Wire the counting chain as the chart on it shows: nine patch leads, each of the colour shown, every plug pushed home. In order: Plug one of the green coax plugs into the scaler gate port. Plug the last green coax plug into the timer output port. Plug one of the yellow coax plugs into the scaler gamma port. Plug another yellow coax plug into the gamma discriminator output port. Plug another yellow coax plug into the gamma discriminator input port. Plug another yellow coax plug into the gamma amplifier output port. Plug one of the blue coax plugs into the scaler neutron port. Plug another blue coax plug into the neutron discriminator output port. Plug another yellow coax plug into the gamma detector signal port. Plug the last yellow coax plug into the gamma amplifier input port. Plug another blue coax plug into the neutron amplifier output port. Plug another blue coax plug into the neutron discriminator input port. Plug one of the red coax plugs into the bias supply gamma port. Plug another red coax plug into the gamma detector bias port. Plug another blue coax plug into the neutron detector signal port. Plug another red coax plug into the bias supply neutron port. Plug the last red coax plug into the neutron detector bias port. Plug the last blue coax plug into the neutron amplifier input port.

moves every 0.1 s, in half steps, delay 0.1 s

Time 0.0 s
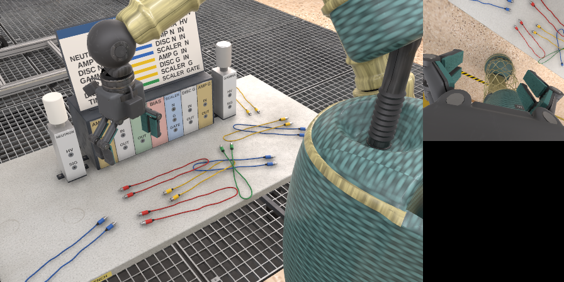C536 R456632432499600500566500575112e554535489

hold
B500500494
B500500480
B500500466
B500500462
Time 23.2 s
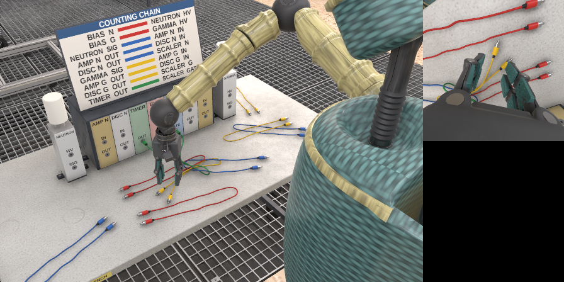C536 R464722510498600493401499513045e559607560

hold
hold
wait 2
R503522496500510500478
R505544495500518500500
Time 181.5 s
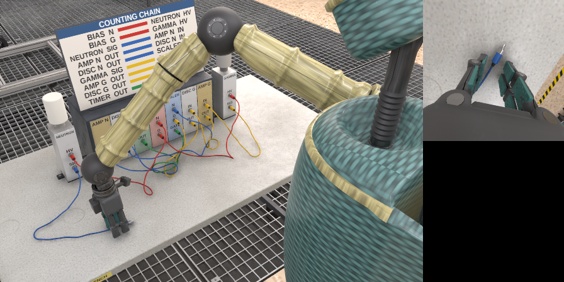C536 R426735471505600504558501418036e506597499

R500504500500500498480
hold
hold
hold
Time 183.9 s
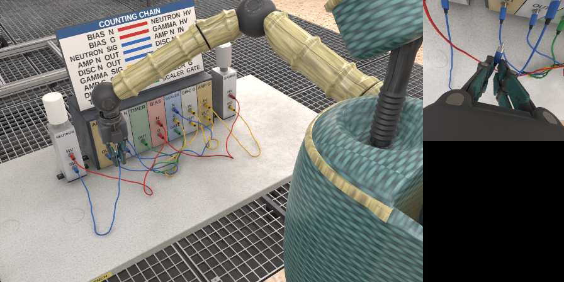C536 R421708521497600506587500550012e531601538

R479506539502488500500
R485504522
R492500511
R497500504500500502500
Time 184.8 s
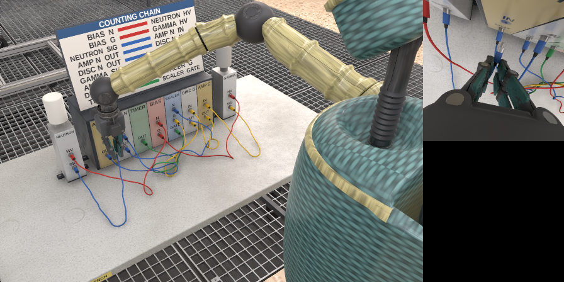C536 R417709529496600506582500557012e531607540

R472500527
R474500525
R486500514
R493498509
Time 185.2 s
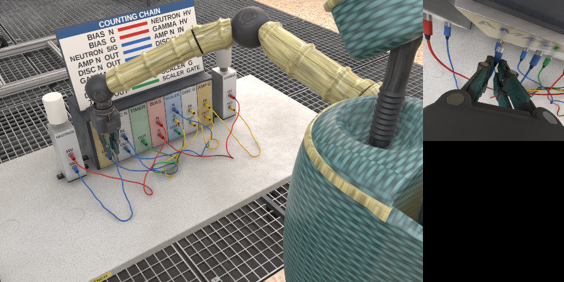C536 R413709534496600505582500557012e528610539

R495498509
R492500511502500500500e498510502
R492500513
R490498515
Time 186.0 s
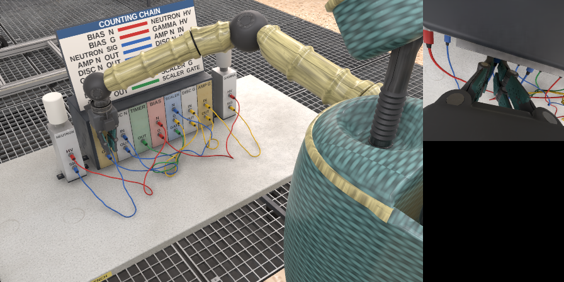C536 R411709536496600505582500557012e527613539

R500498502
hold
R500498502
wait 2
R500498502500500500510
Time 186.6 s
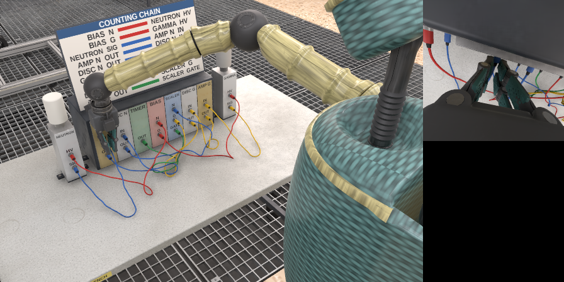C536 R411709536496600506582500558012e527612539

R500498502500500500509
hold
hold
R503494494502500500506
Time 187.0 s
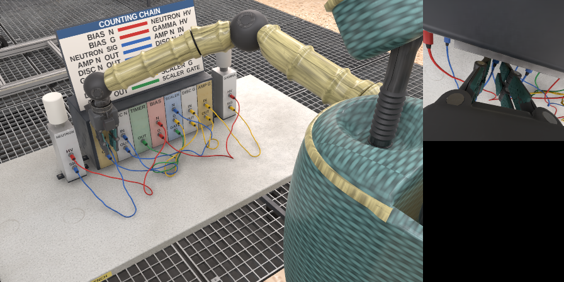C536 R411709537496600506582500558021e527612539

R510484487
R529468468
R552450442e539438509
R576448417500500500540e551426511
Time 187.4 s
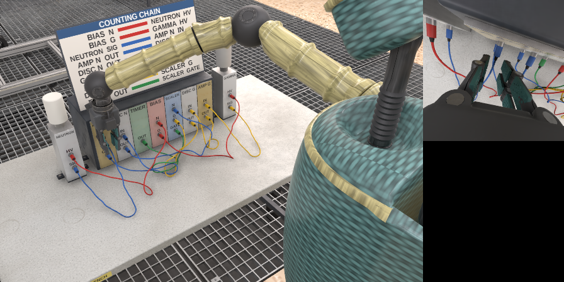C536 R414706533496600506582500557027e529607539

R596462402500500500540e555422508
R607480395498500498531e552426503
R611492396498500498500e546436500
R602502403e535448495
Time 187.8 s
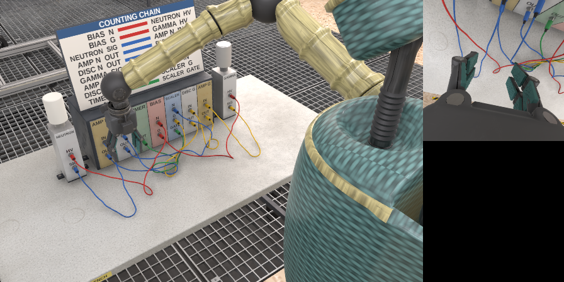C536 R433697513495600507582500558070e541590540

R590508415e525458491
R574510431e517470490
R556508447e509480491
R537506465e505488495
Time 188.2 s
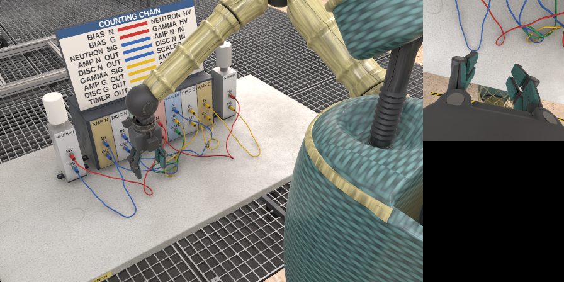C536 R452698494495600507582501558070e547580538

R521504481e502496498
R510504489
hold
hold
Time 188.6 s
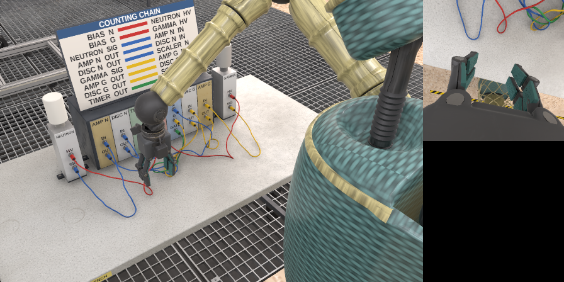C536 R458699488495600506582500558070e548578537

R500500500
hold
hold
hold
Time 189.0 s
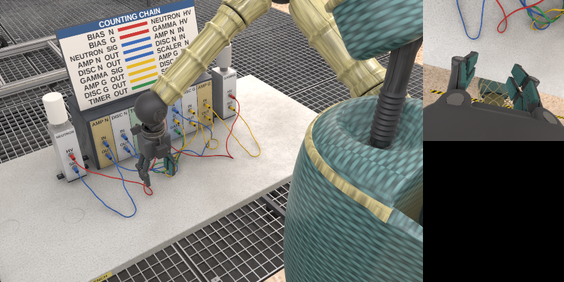C536 R458699488495600506582500558070e548578537

hold
hold
hold
hold
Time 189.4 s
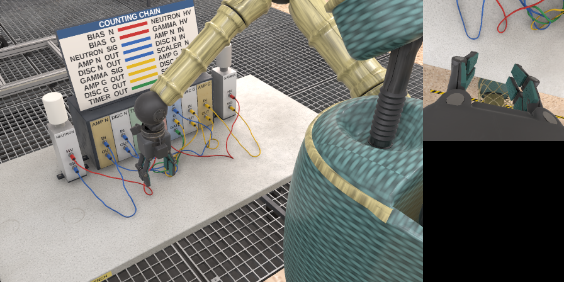C536 R458699488496600506582500558070e548578537

done
